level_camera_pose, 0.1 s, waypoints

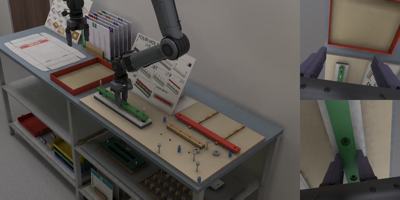R -120 1078 1707, 0 100 0, -74 0 -68, 30. L -357 880 1984, 0 100 0, 74 0 67, 94. Base. Camera 1145, 1 53 85, 100 -2 0
R470770677500600500426500432030 L411720746500600500574500567094 B500500500

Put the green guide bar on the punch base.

R470771677500600500426500433000
